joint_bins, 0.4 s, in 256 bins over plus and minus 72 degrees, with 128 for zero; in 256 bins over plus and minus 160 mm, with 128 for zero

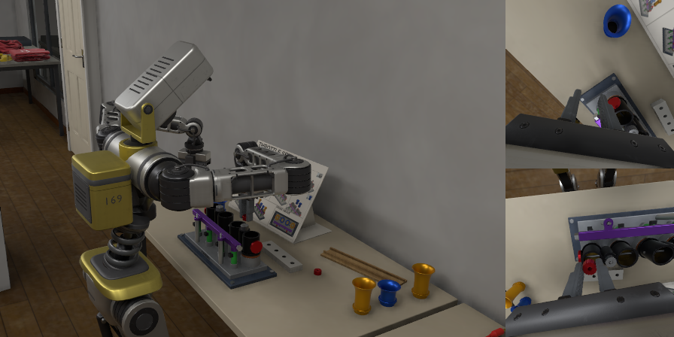R joints 92 22 -94 108 -89 87 -99, 375 -29 203, 0 0 -100, -9 100 0, 23. L joints 103 74 -110 108 -89 81 70, 401 362 185, 0 0 -100, 60 -80 0, 32. Torso joints 468. Base. Camera -533 -1413 931, 53 79 -33, 83 -55 2

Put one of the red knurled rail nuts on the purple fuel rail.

128 121 130 132 129 130 92 3 128 128 128 128 128 128 128 75 128 128 128 128
